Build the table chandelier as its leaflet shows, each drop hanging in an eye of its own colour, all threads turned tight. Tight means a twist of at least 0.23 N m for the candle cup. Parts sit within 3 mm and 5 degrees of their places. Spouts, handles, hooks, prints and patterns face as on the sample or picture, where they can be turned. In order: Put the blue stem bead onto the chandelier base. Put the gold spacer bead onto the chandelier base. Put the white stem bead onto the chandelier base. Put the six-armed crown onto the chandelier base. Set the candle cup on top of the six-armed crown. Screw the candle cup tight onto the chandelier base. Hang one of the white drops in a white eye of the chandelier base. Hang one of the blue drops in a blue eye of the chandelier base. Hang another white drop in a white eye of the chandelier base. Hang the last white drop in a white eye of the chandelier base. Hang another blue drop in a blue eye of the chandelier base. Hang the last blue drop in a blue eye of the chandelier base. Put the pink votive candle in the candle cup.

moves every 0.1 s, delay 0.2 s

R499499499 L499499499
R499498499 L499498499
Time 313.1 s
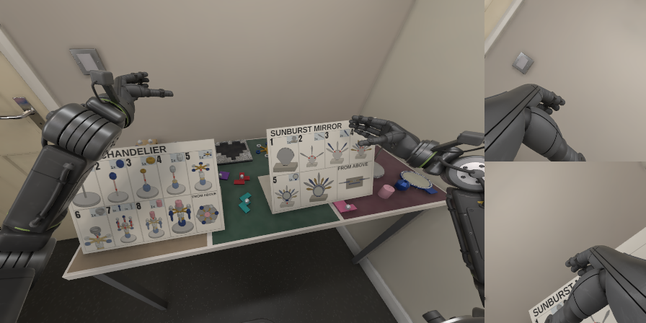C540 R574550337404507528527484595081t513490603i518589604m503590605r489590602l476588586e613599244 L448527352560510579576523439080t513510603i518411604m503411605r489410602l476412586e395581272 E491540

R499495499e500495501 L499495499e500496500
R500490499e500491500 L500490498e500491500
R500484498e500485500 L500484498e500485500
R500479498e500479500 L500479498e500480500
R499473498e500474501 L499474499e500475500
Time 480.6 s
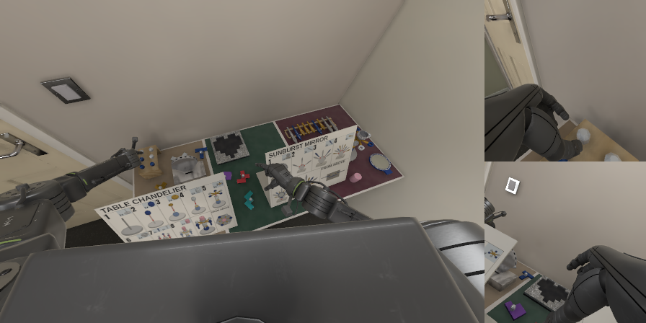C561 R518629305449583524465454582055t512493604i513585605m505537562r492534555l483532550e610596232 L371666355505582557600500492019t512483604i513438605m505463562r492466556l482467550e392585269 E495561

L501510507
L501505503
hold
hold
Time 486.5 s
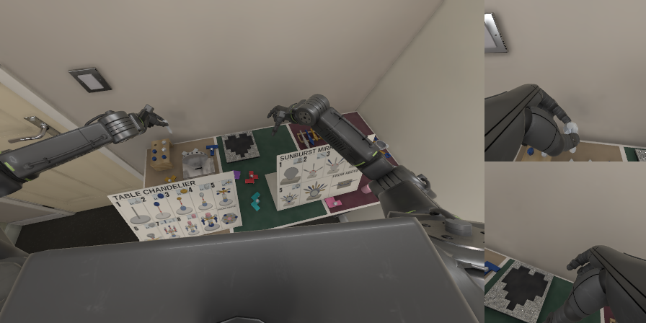C561 R529621358463593496490500599055t512493604i513585605m505537562r492534555l483532550e596593281 L426614355544582536564500423007t513474604i513447605m505462552r491465547l482465543e377560259 E495561

B500500574
B500500578
B500500581
B501500582
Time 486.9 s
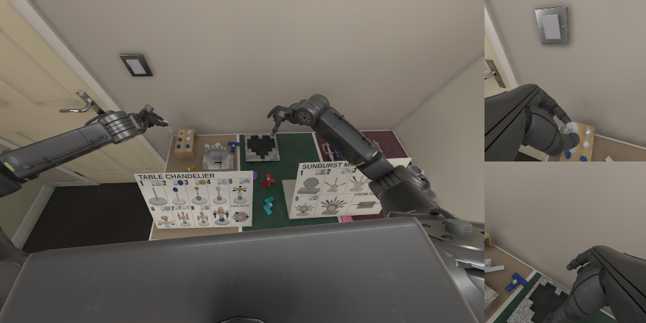C561 R529621358463593496490500599055t512493604i513585605m505537562r492534555l483532550e597593279 L426614355545582536564500423007t513474604i513447605m505462552r491465547l482465543e378560261 E495561

B501500583
B500500582
B500501580
B500501576
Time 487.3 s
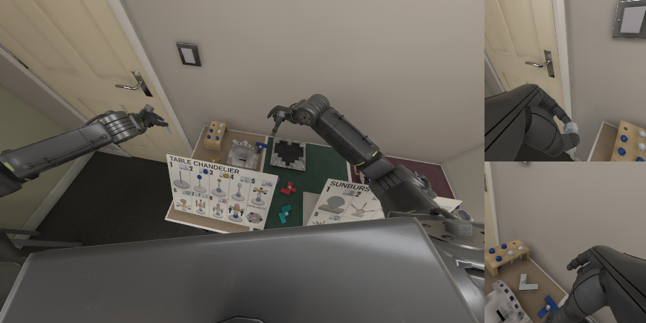C561 R529621358463593496490500599055t512493604i513585605m505537562r492534555l483532550e595593282 L426614355545582536564500423007t513474604i513447605m505462552r491465547l482465543e377560258 E495561

B500500572
B500500566
B500500559
B500500552
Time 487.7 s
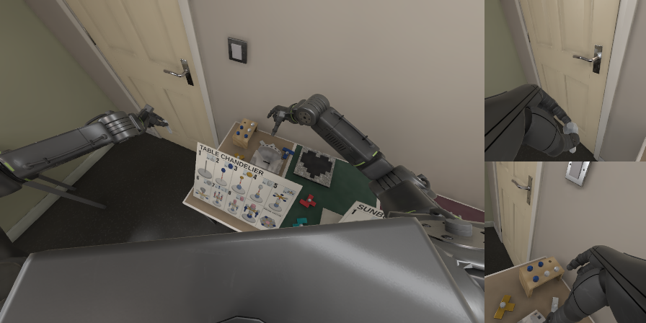C561 R530621358463593496490500599055t512493604i513585605m505537562r492534555l483532550e598593279 L426614355545582536564500423007t513474604i513447605m505462552r491465547l482465543e378560261 E495561

B500500544
B500500534
B500500524
B500500515
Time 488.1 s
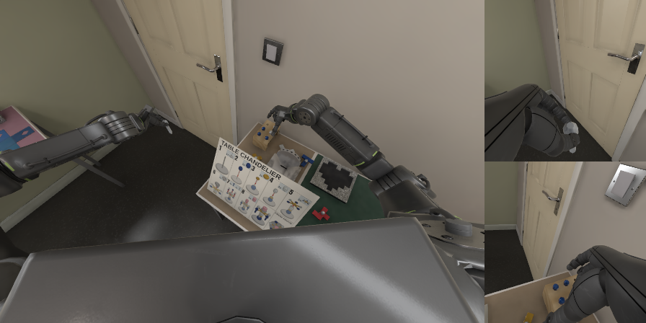C561 R529621358463593496490500599055t512493604i513585605m505537562r492534555l483532550e597593279 L426614355545582536564500423007t513474604i513447605m505462552r491465547l482465543e378560261 E495561

hold
hold
R501500499
hold
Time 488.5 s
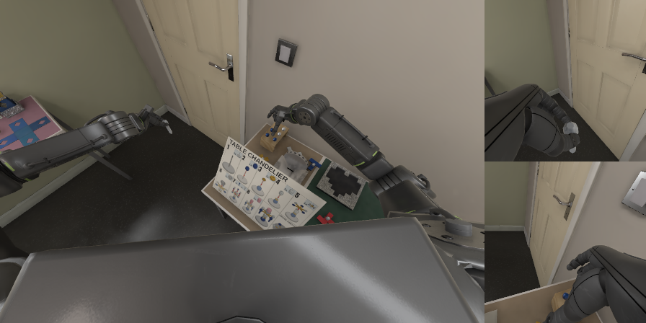C561 R529621358463593496490500599055t512493604i513585605m505537562r492534555l483532550e597593279 L426614355545582536564500423007t513474604i513447605m505462552r491465547l482465543e378560262 E495561

hold
hold
R503505502500501499500t500504500i500494501
R507512507500503497500t500509500i500488501
R512524514501507495500t500511500i500486500
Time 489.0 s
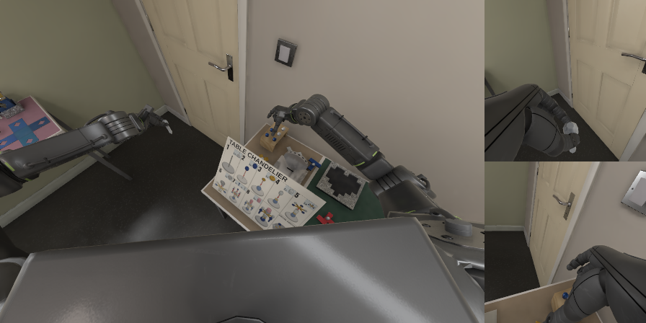C561 R529621358463593496490500599055t512493604i513585605m505537562r492534555l483532550e597593279 L426614355545582536564500423007t513474604i513447605m505462552r491465547l482465543e378560262 E495561

R517534521501510492500t500511500i500489500
R521543527500513489500t500511500i500490500
R524548530500516486500t500511500i500495500
R525552531499518485500t500509500i500495500
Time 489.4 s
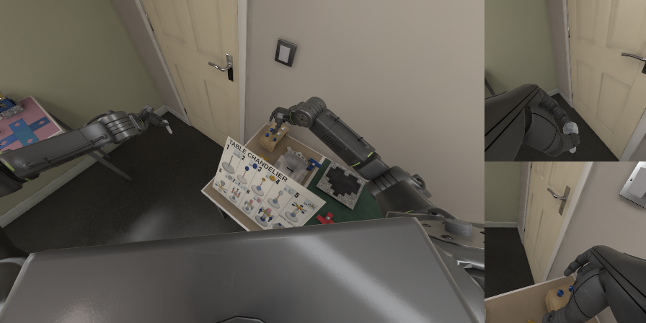C561 R532627362466594498495500600037t512504605i513571605m505537562r492534555l483532550e595595280 L426614355545582536564500423007t513474604i513447605m505462552r491465547l482465543e378560262 E495561

R524554530499518484500t500499500
R520555526499517485500t501502499i501492499m500500499r500500499l500500499
R516554522499515486500t500502500i500497500m500500501r500499500l500501500
R510546515499512489500t500504499i500497499m500499500
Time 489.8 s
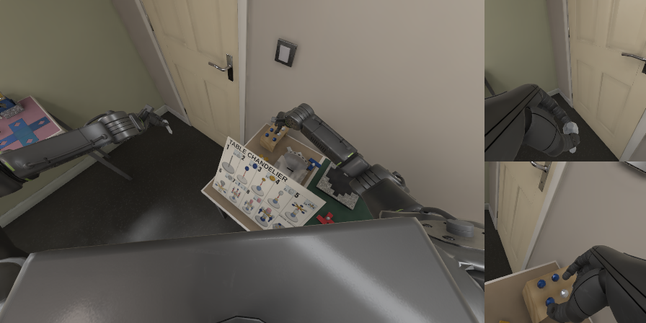C561 R540643371480598501513501599024t512514605i513565605m505537562r492534555l483532550e587598283 L426614355544582536564500423007t513474604i513447605m505462552r491465547l482465543e378560261 E495561

R506536508499509492500t500501500i500502500m500500501
R503522503t500501500i500501500
Rl500499500
hold
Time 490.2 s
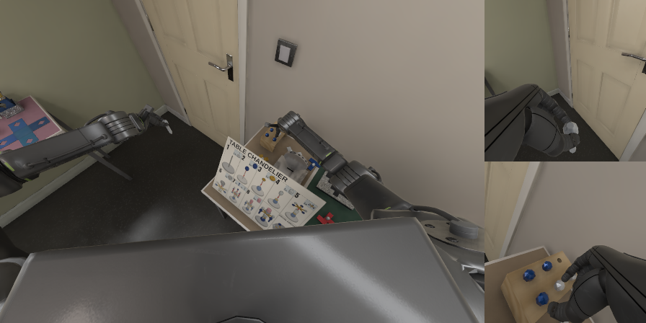C561 R545658377493600501527501596020t513516604i513561605m505536562r492533555l482533550e576600287 L426614355545582536564500423007t513474604i513447605m505462552r491465547l482465543e378560261 E495561

hold
hold
R500499499
hold
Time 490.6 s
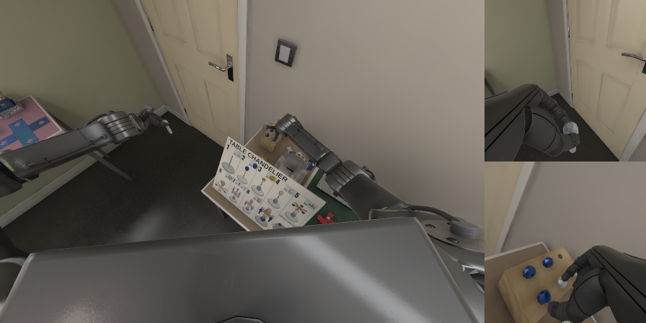C561 R545661378495600501529500596020t513516604i513562605m505537563r492533555l482532550e574601288 L426614355545582536564500423007t513474604i513447605m505462552r491465547l482465543e378560261 E495561

hold
R500499499
R500499499
hold
R500499499
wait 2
R500506499
R501514499
R501521500
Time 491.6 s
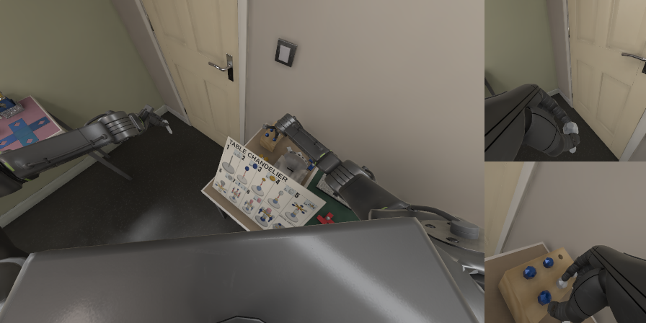C561 R545661378495600501529500596020t513517604i513562605m505537563r492533555l482532550e574601288 L426614355545582536564500423007t513474604i513447605m505462552r491465547l482465543e378560261 E495561

R501523500
R500522500
R499519499
R500513498
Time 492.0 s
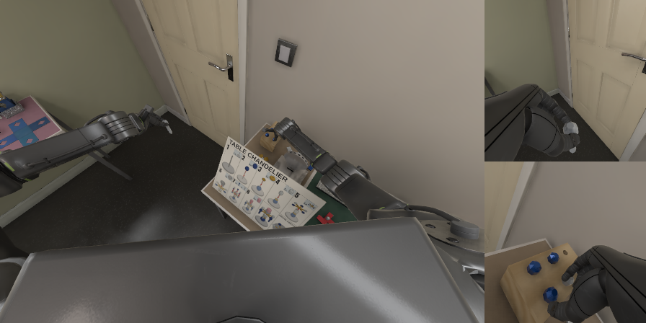C561 R545667378495600501529500596020t513517604i513562605m505537563r492533555l482532550e571602288 L426614355545582536564500423007t513474604i513447605m505462552r491465547l482465543e378560261 E495561

R500507498
hold
hold
hold
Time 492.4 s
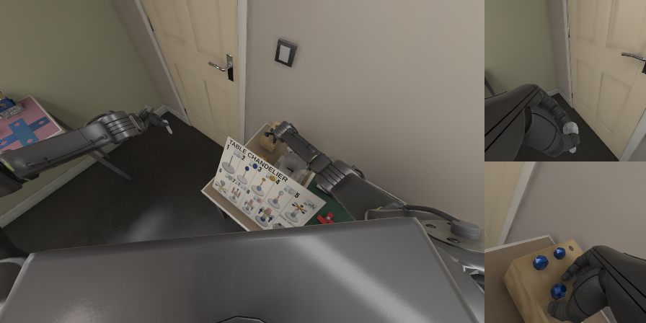C561 R544671378495600501529500596020t513517604i513562605m505537563r492533555l482532550e568602289 L426614355545582536564500423007t513474604i513447605m505462552r491465547l482465543e378560261 E495561

hold
Rt500505500i500496500
hold
Rt500505500i500496500
Rt500504500i500496500
Rt500504500i500496500
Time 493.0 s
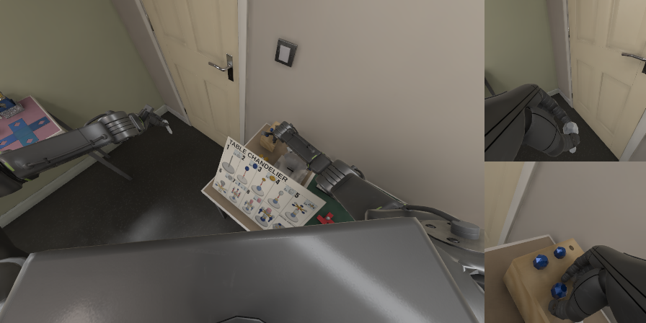C561 R545671378495600501529500596016t513520604i513560605m505537563r492533555l482532550e568602289 L426614355545582536564500423007t513474604i513447605m505462552r491465547l482465543e378560261 E495561

Rt500504500i500496500
Rt500504500i500496500
Rt500504500i500496500
Rt500502499i500498499
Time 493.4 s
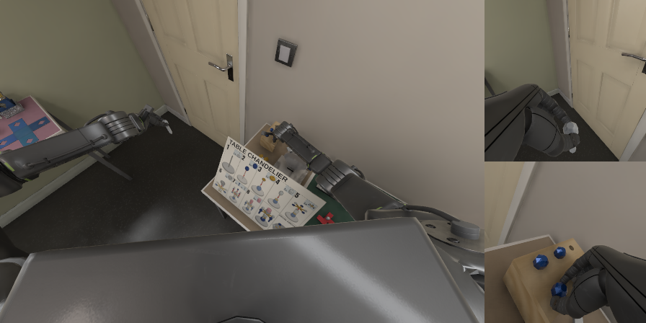C561 R544671378495600501529500596009t513524604i513555605m505537563r492533555l482532550e568602289 L426614355545582536564500423007t513474604i513447605m505462552r491465547l482465543e378560261 E495561

Rt500506498i500494498m500500498r500501499l500501499
Rt501510497i502490497m500500497r500500497l500500498
Rt501511497i502489497l501500498
R501495499t501511497m500500497l501500498
R501488499m500500497r500500498l501500498
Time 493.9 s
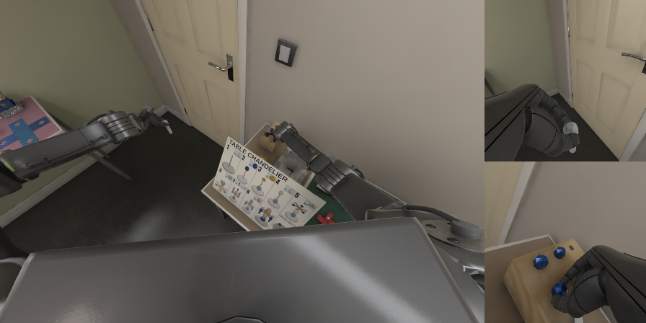C561 R545671378495600501529500596007t513526604i513554605m505537562r492534555l482533550e568602289 L426614355545582536564500423007t513474604i513447605m505462552r491465547l482465543e378560261 E495561

R501478499r500500498l500500498e512495501
R501467499m500500497r500500498l500500498
R500458499r499500498l500500498
R498453498500498500500
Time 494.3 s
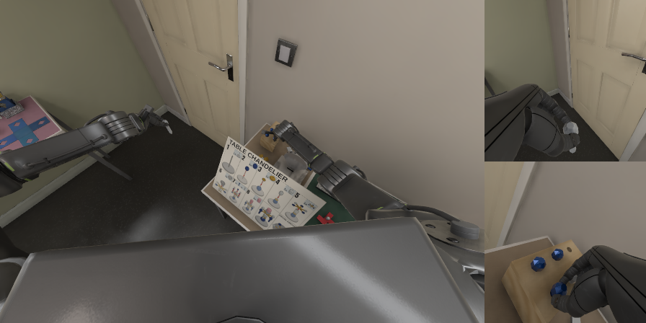C561 R545670378495600501529500596007t513526604i514553605m505537558r492533552l483533547e570602288 L426614355545582536564500423007t513474604i513447605m505462552r491465547l482465543e378560261 E495561

R492451496500494500500m500500498r500501498l500501498
R481450492499488500500
R471450489498483500500
R464449486498479500500t501511497m500501498r500501499l500501499
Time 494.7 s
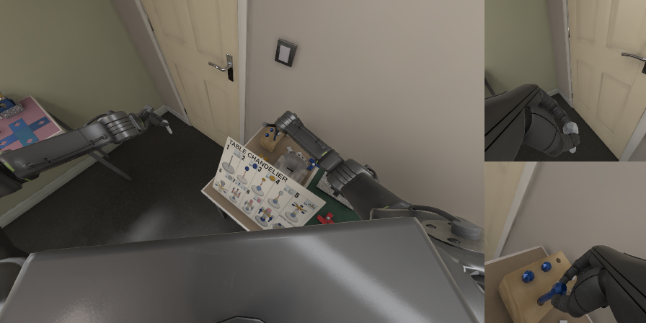C561 R544656378495600502527500596007t513526604i514553605m505537555r492533549l482533545e576600288 L426614355545582536564500423007t513474604i513447605m505462552r491465547l482465543e378560261 E495561

R460449484499477500500e507487510
R458449482502477501500
R457449479506478501500
R457450476510480501500r499501499
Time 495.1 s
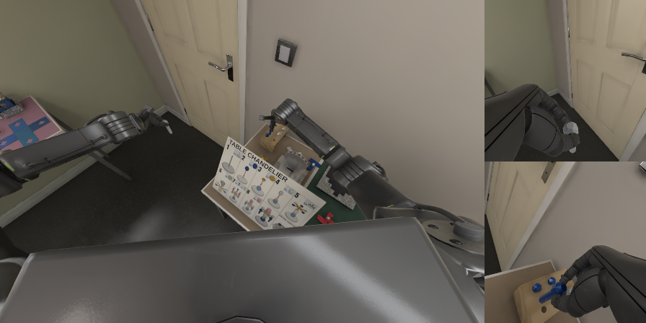C561 R536642375495600500511501599007t513526604i514553605m505538553r492534548l482534543e579597289 L426614355545582536564500423007t513474604i513447605m505462552r491465547l482465543e378560261 E495561

R458453473513483502500
R461458469515486503500
R466466470513489503500
R472474476509492503500
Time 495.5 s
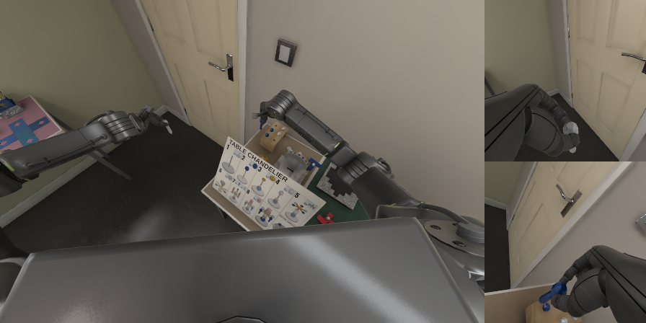C561 R521625368494600507486492599007t513526604i514553605m505538553r491535547l482535543e581595290 L426614355545582536564500423007t513474604i513447605m505462552r491465547l482465543e378560261 E495561

R480482485505495502500
hold
hold
R499498498
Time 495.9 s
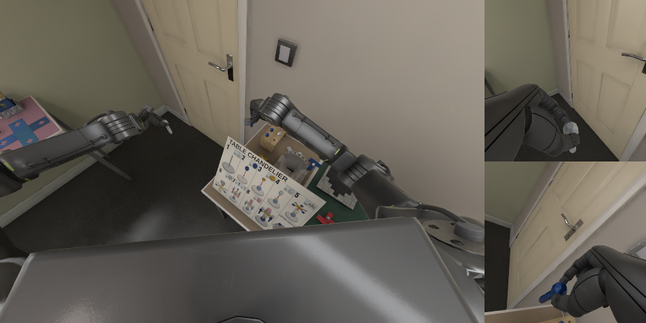C561 R511615362491598518477480595007t513526604i514553605m505538553r491536547l482535543e581596289 L426614355545582536564500423007t513474604i513447605m505462552r491465547l482465543e378560262 E495561

hold
hold
hold
hold
hold
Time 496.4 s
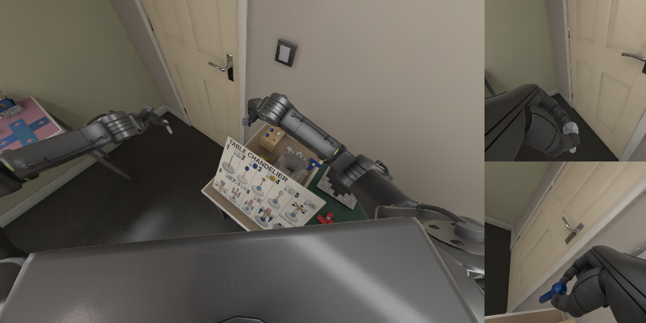C561 R509614361490598518476480595007t513526604i514553605m505538553r491536547l482535543e581596289 L426614355545582536564500423007t513474604i513447605m505462552r491465547l482465543e378560261 E495561

R501500499
hold
Rt502511497r500501500
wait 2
B499499497
B498495487
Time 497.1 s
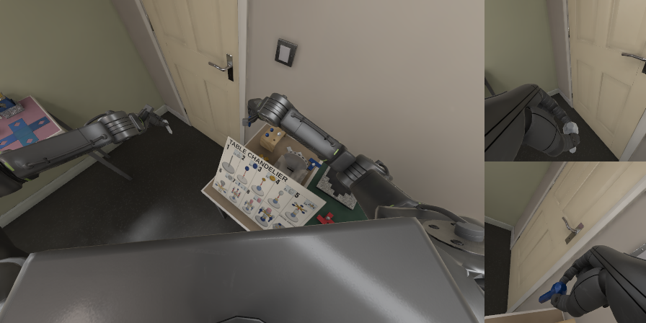C561 R509614361490598518476480595007t513526604i514553605m505538553r491536547l482535543e581596289 L426614355545582536564500423007t513474604i513447605m505462552r491465547l482465543e378560261 E495561

B495490472
B492485457
B489481445
R505499498 B488478436
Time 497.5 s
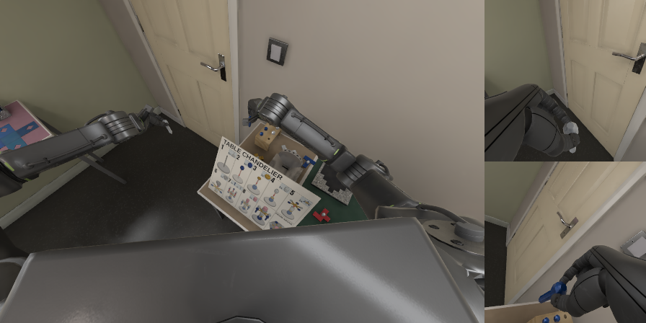C561 R510614361490598518476480595007t514526604i514553605m505538553r491536547l482535543e581596291 L427614355545582536564499423007t513474604i513447605m505462552r491465547l482465543e378560260 E495561

B486476429
B486475426
B486474426
B486476430
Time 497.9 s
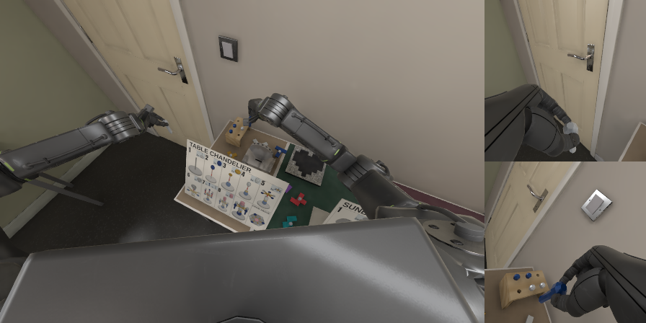C561 R510615360490598518476480595007t514526604i514553605m505538553r491536547l482535543e577596291 L426614355545582536564500423007t513474604i513447605m505462552r491465547l482465543e375560258 E495561

B487478436
B490481446
B493485458
B495490472
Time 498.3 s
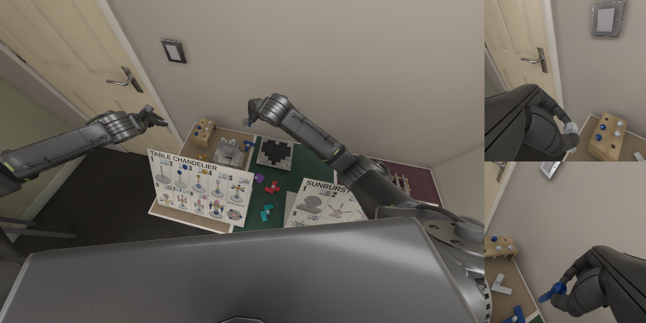C561 R509614361490598518476480595007t514526604i514553605m505538553r491536547l482535543e577596291 L426614355544582536564500423007t513474604i513447605m505462552r491465547l482465543e375560259 E495561

B497496486
B499497491
B501494483
B501488468
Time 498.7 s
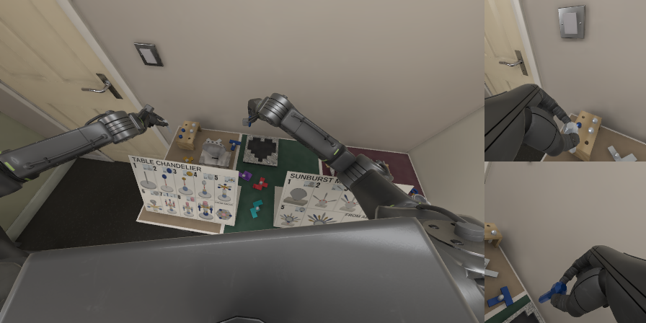C561 R509615361489598518476480595007t514526604i514553605m505538553r491536547l482535543e579596289 L426614355544582536564500423007t513474604i513447605m505462552r491465547l482465543e377560262 E495561

B501482454
B500477442
B500473433
B500471428
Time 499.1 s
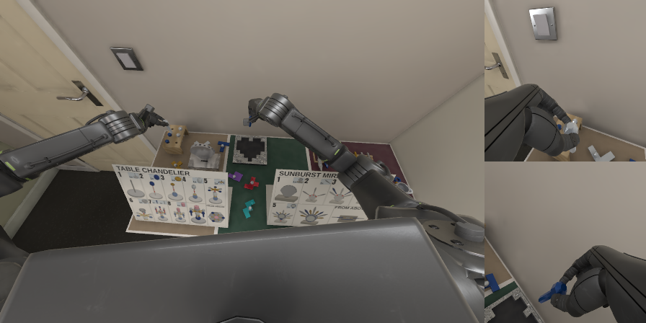C561 R511614361490598518476480595007t514526604i514553605m505538553r491536547l482535543e580596291 L427614356545582536564499423007t513474604i513447605m505462552r491465547l482465543e378560259 E495561

B500471426
B500472426
B500474430
B500476438
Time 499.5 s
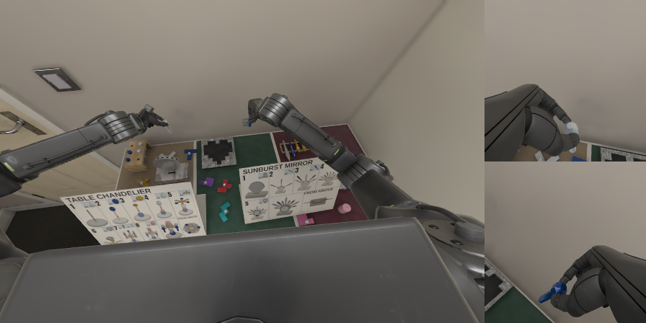C561 R509615361490598518476480595007t514526604i514553605m505538553r491536547l482535543e577596291 L426614355545582536564500423007t513474604i513447605m505462552r491465547l482465543e375560257 E495561

B500480448
B501484460
B501490474
B500496488
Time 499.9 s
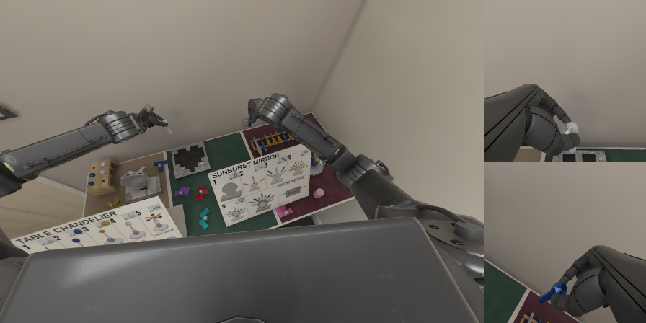C561 R509615361490598518476480595007t514526604i514553605m505538553r491536547l482535543e580596289 L426614355544582536564500423007t513474604i513447605m505462552r491465547l482465543e377560261 E495561

B501497491
B504494481
B508489465
B510485451
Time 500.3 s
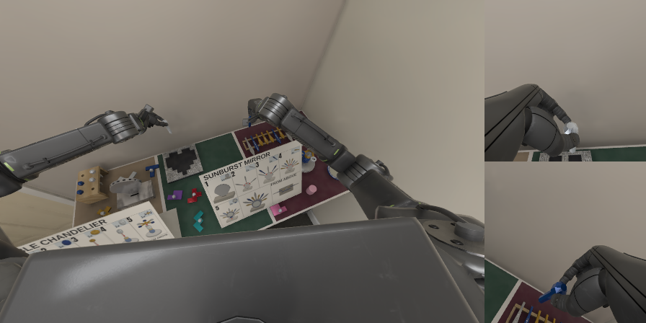C561 R510614361490598519476480595007t514526604i514553605m505538553r491536547l482535543e581596290 L426614355545582537564500423007t513474604i513447605m505462552r491465547l482465543e378560261 E495561

B512481440
B513478432
B515476427
B515475426
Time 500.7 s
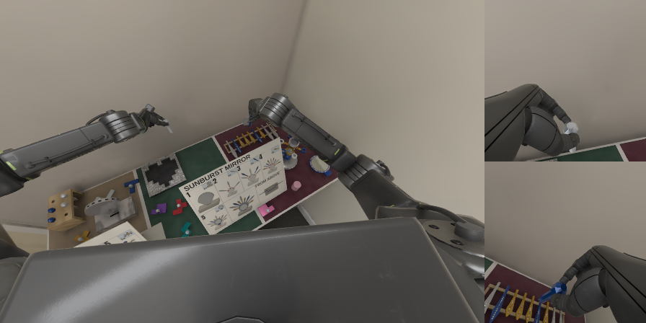C561 R510615361490598518476480595007t514526604i514553605m505538553r491536547l482535543e579596290 L427614356545582536563500423007t513474604i513447605m505462552r491465547l482465543e376560258 E495561

B514476427
B513478431
B512481439
B510484449
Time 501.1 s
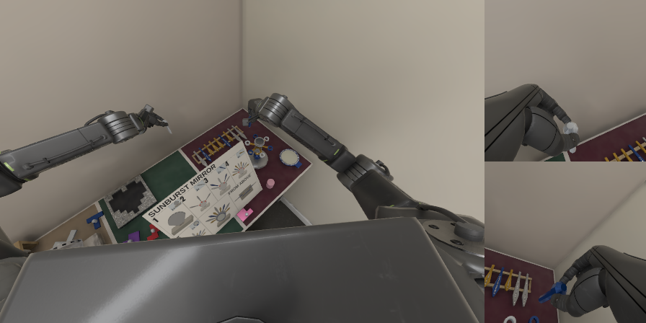C561 R510615361490598518476480595007t514526604i514553605m505538553r491536547l482535543e578596290 L426614355545582536564500423007t513474604i513447605m505462552r491465547l482465543e376560257 E495561

B507488462
B505492476
hold
hold
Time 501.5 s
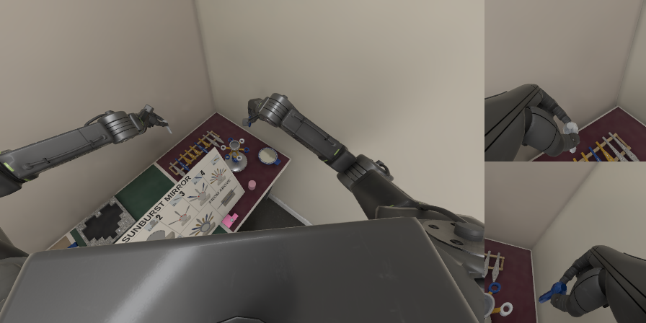C561 R509615360490598518476480595007t514526604i514553605m505538553r491536547l482535543e580596288 L426614355544582536564500423007t513474604i513447605m505462552r491465547l482465543e377560260 E495561

hold
hold
hold
hold
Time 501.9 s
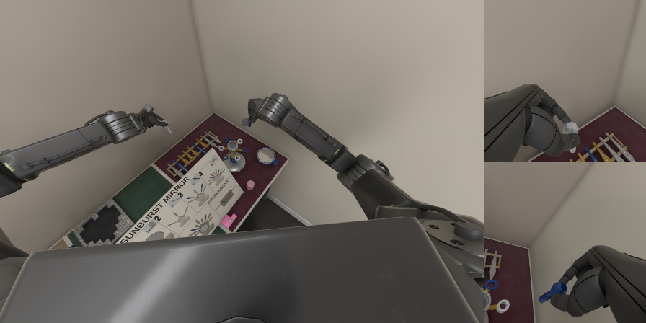C561 R510614361490598518476480595007t514526604i514553605m505538553r491536547l482535543e581596289 L426614355545582536564500423007t513474604i513447605m505462552r491465547l482465543e378560261 E495561

hold
hold
hold
L501499498
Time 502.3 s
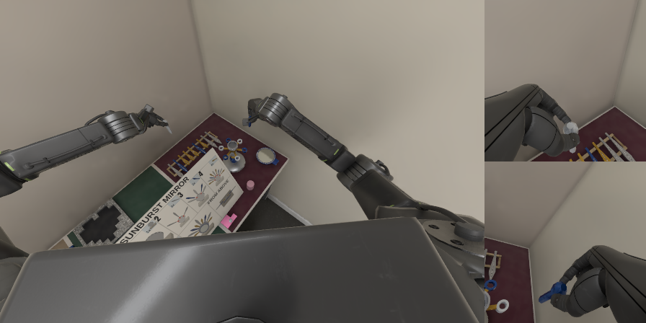C561 R509614361490598518476480595007t514526604i514553605m505538553r491536547l482535543e580596289 L426614355545582536564500423007t513474604i513447605m505462552r491465547l482465543e378560261 E495561

L508501497500502500500
L517503495500505500500
L533503495500510500500
L547501496500515500500
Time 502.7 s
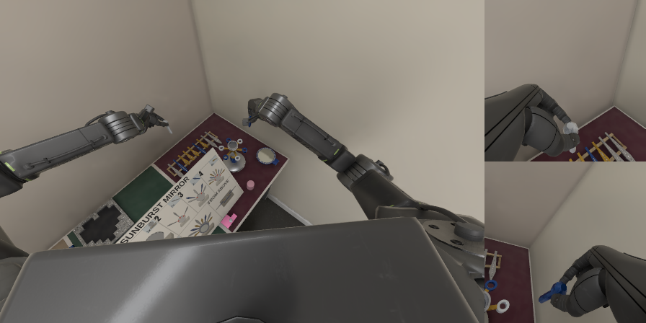C561 R510614361490598518476480595007t514526604i514553605m505538553r491536547l482535543e581596289 L427614355545582536563500422007t513474604i513447605m505462552r491465547l482465543e378560262 E495561

L559501499500519500500
L565502501500523500500e517506529
L566507503501525500500e520505532
L565512504501526500500
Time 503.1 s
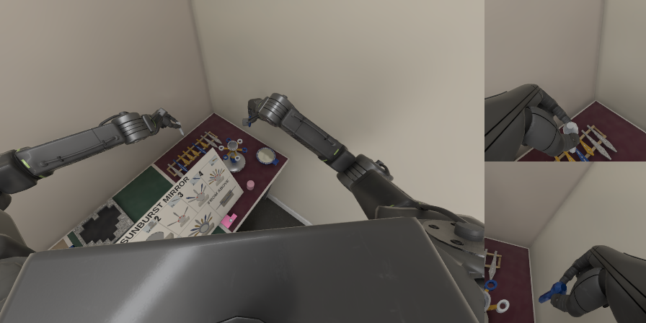C561 R510614361490598518476480595007t514526604i514553605m505538553r491536547l482535543e581596289 L441615354550582529550500413007t513474604i513447605m505462552r491465547l482465543e380563265 E495561

L562521504500526500500
L558530503500525500500
L551539502500524500500
L542545501501522500500
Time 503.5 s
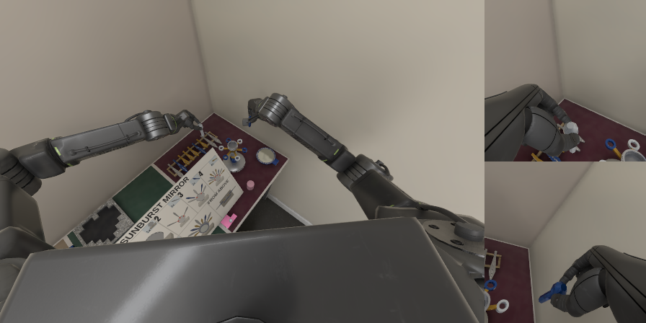C561 R510614361490598518476480595007t514526604i514553605m505538553r491536547l482535543e581596289 L461620355556582514525500403007t513474604i513447605m505462552r491465547l482465543e387565275 E495561

L530542500501517500500
L518535500501512500500
L509522499500507500500
hold
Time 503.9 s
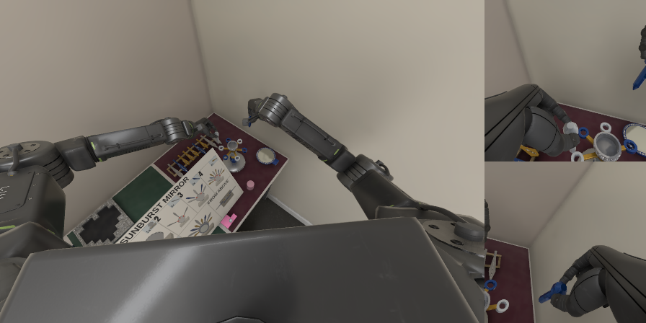C561 R510615361490598518476480595007t514526604i514553605m505538553r491536547l482535543e581596289 L474633355557582501502500400007t513474604i513447605m505462552r491465547l482465543e396570283 E495561

hold
hold
hold
hold
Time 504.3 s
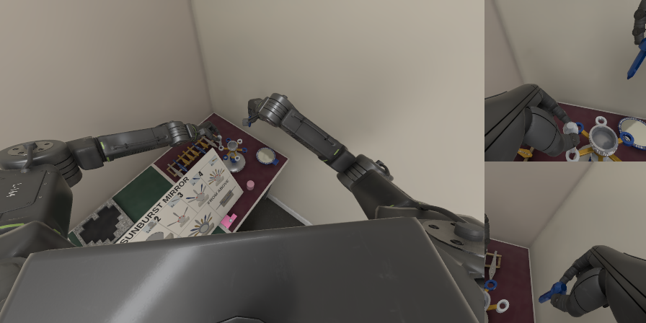C561 R510614361490598518476480595007t514526604i514553605m505538553r491536547l482535543e581596289 L475637355558582499498500400007t513474604i513447605m505462552r491465547l482465543e399571285 E495561

L501505499501500500500
L500511499502500500500
L500516499
L500519499502500500500
L501522499
